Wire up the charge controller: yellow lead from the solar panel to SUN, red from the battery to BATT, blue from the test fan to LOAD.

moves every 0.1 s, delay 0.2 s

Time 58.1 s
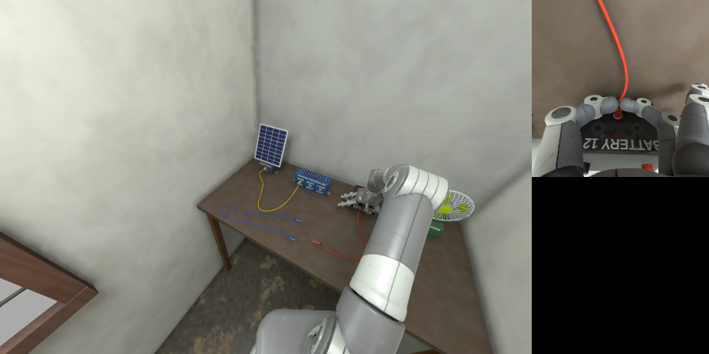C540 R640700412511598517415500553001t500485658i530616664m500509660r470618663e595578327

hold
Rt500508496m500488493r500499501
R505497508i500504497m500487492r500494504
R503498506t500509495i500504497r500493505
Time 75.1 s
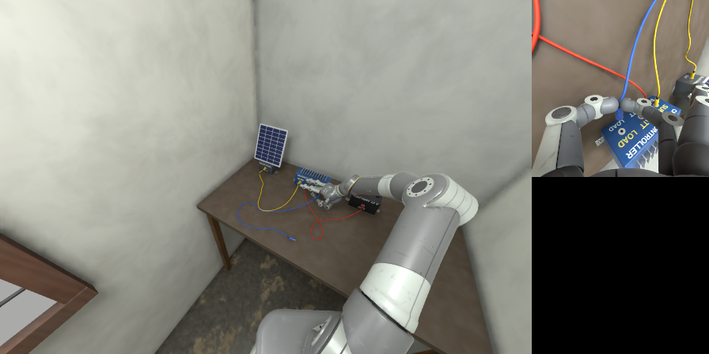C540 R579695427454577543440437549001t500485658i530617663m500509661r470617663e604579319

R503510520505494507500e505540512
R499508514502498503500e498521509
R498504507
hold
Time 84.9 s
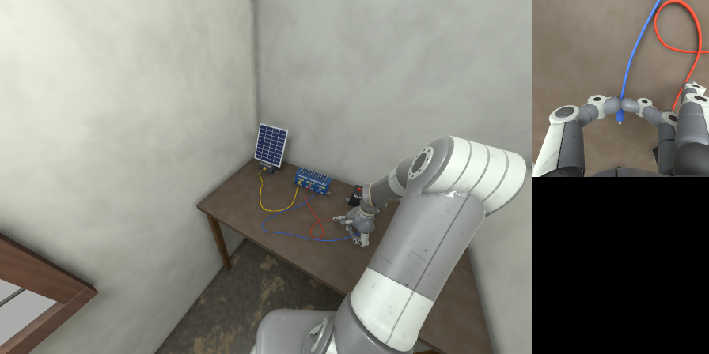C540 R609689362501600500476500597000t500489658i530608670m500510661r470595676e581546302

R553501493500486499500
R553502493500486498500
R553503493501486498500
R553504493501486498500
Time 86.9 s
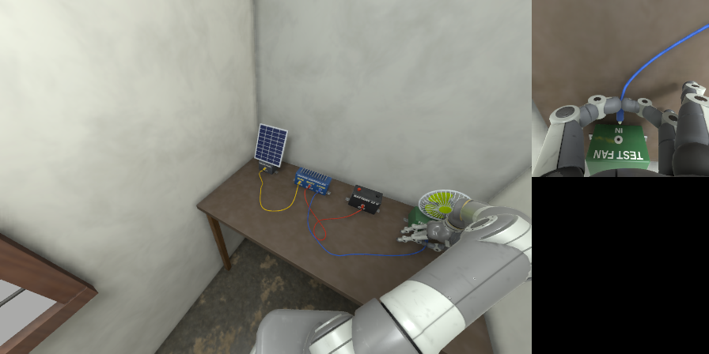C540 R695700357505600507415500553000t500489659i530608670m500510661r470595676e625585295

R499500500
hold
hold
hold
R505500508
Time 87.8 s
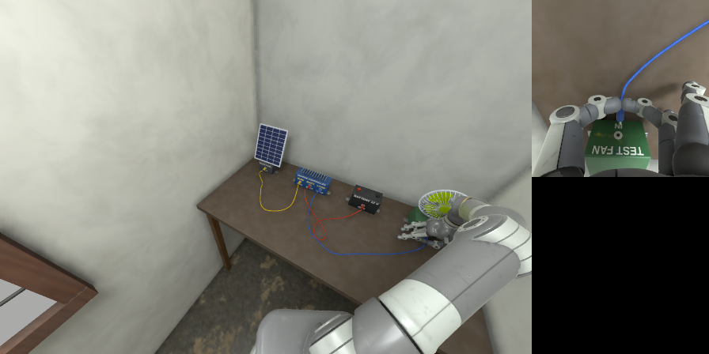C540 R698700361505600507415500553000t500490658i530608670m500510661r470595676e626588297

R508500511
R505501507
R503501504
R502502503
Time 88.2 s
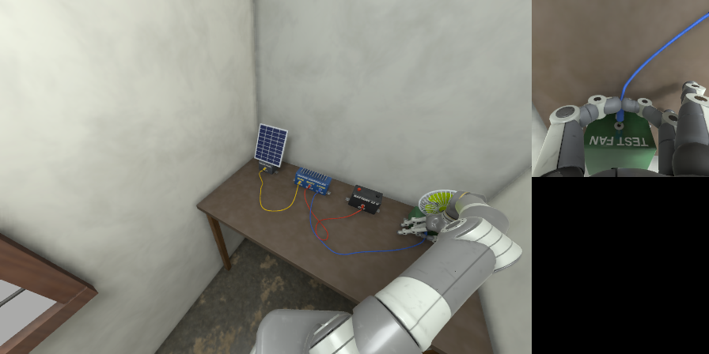C540 R702700367505600507415500553000t500490658i530608670m500510661r470595676e627598303

R501502503
R501500503
R501499502
R501499502
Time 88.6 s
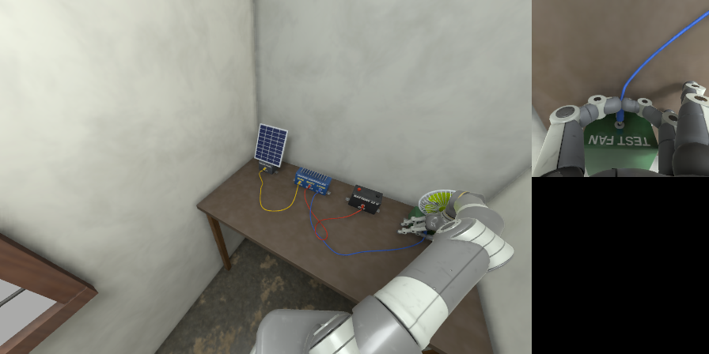C540 R703701369505600507415500553000t500490658i530608670m500510661r470595676e627601304

R501499502
R501500502
hold
hold
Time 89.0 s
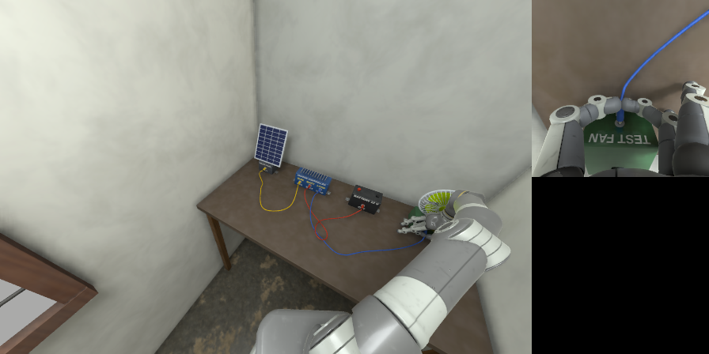C540 R703701370505600507415500553000t500490658i530608670m500510661r470595676e627602305

Rt500519486m500470477
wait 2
R500496501501499500500
R500492502
R500491503502500499500
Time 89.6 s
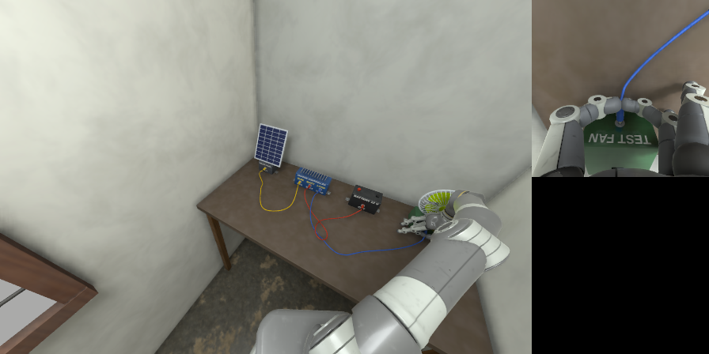C540 R703701370505600507415501553000t500490658i530608670m500510661r470595676e627603305

R500492504504500497500
R502492506507500496500
R503493507508500495500
R504494509506500496500
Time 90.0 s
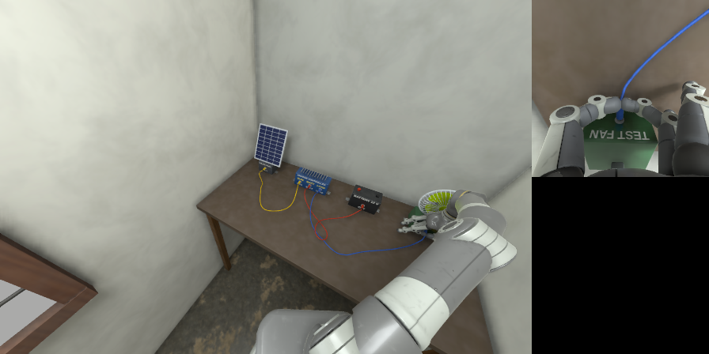C540 R703699370506599510415500553000t500489659i530608670m500510661r470595676e626599303

R503495509
R504495510t500521484m500469476
R505495510502499498500
hold
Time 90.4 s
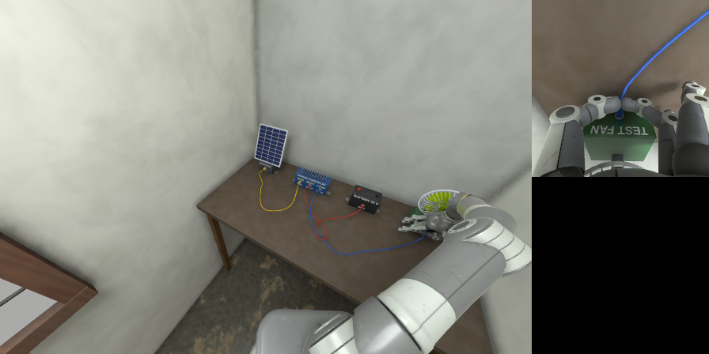C540 R704699372510598516415500553000t500489660i530608670m500510661r470595676e627595301

hold
R503497507
R502498503t500521485
R501499502t500514489i500504497m500477483r500508496
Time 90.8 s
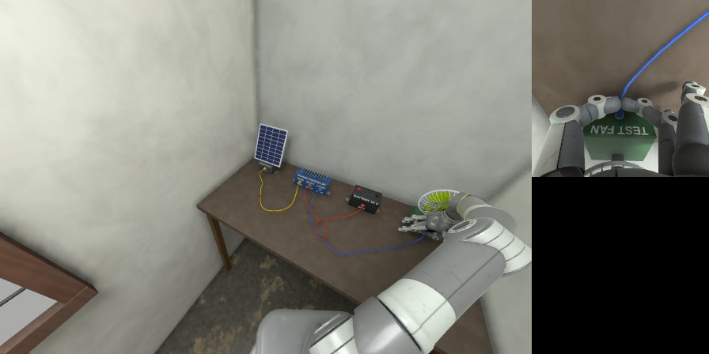C540 R704699372510598516415500553000t500489660i530608670m500510661r470595676e627595301

R500499501t500506495i500511491m500490493r500517491
Rt500491498i500511492m500508498r500522487
Rt500488499i500511491m500510498r500520487
Rt500488499i500509493m500512499r500515489
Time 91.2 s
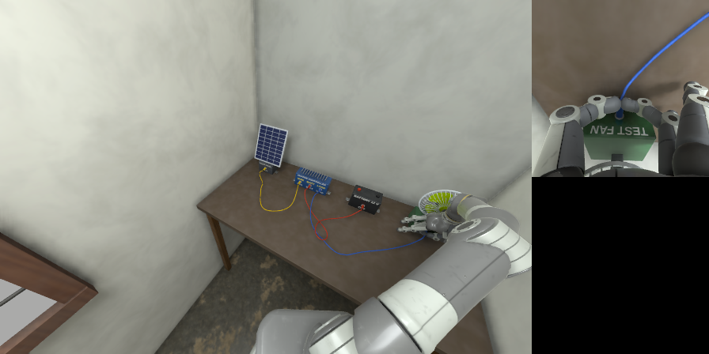C540 R704699371511598517415500553000t500489660i530611668m500510661r470602673e627594299

Rt500490500m500506501r500509492
Rt500497500
R499499499t500497500m500503501r500503497
R496489493t500496500m500505500r500503497e500488491
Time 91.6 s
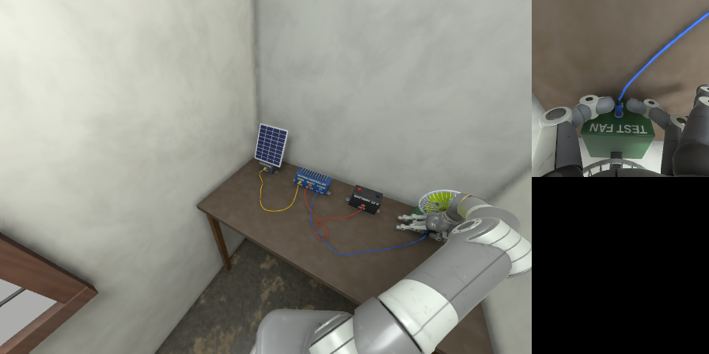C540 R704699371511598518415500553020t500477658i530624658m500520659r470622659e627593299

R492477487r500503497
R488468479r500503497
R484465474t500499500r500503497
R482465472r500503497
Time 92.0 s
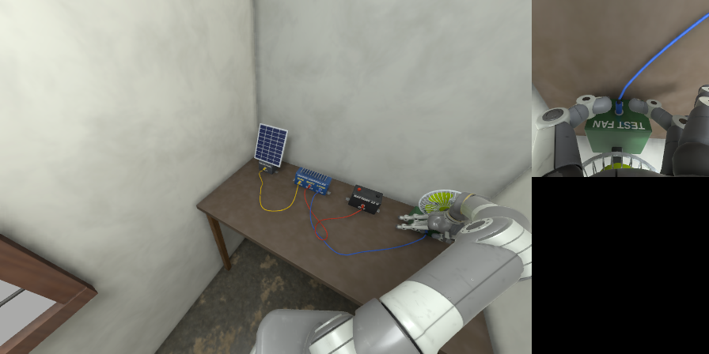C540 R702694368512598518415500553028t500473658i530624657m500524660r470620661e626587295

R482466472
R483468473r500503497
R485471475r500507494
R488478481r500507494
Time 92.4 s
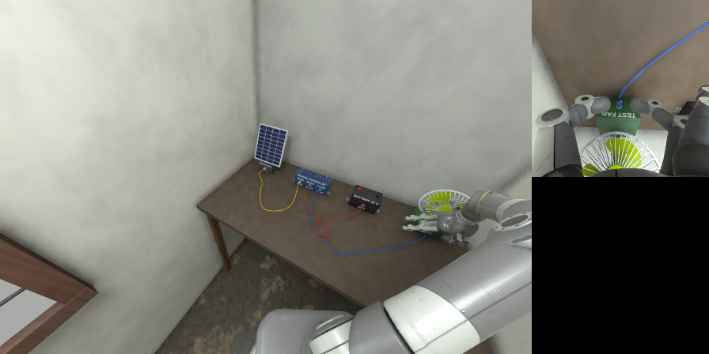C540 R695678356512598518415501553030t500472658i530624657m500525660r470618663e620569284

R492485488
R497493494
R499498498
hold
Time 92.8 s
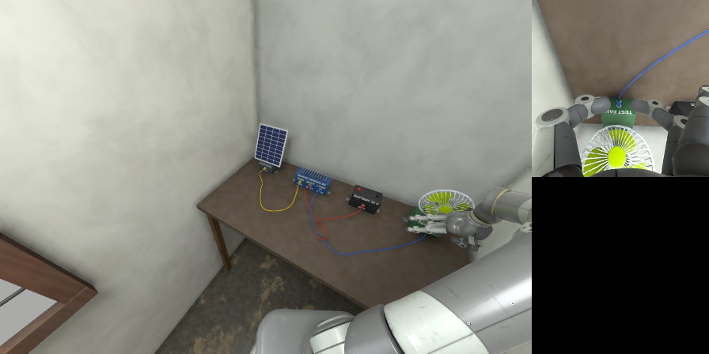C540 R690668348512598518415501553030t500472658i530624657m500525660r470624658e613558277

R500500500500500501500
hold
hold
hold
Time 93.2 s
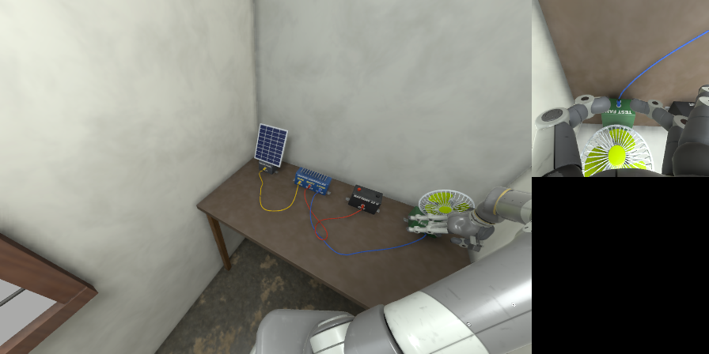C540 R689668347511598518415500553030t500472658i530624657m500525660r470625657e613558277

hold
hold
hold
hold
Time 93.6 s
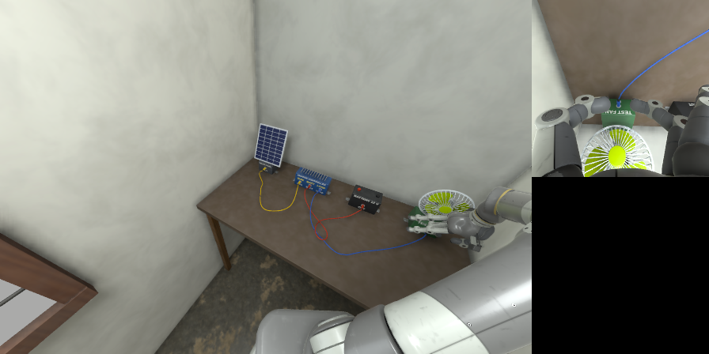C540 R689668347511598518415500553030t500472658i530624657m500525660r470625657e614558277

hold
hold
hold
hold
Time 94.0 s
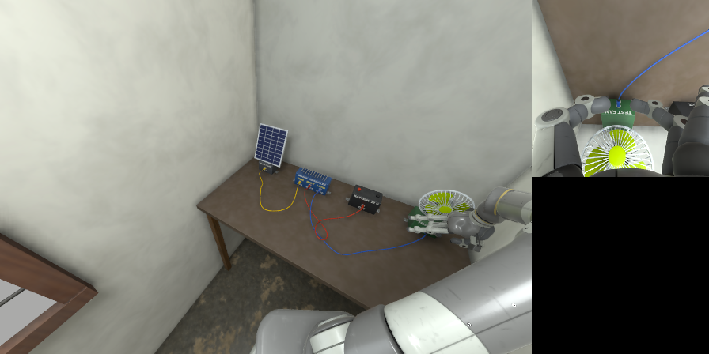C540 R689668347511598518415500553030t500472658i530624657m500525660r470625657e614558277

done
